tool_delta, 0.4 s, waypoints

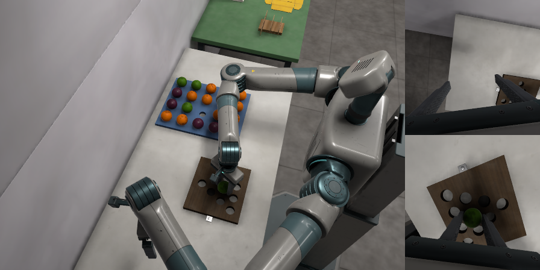R 116 1238 631, 0 100 0, -69 0 73, 52. L -127 1006 357, 0 100 0, -2 0 100, 128. Camera 2079, 2 81 58, 100 -2 0

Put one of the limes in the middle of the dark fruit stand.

R500500500500500500515 L500500500
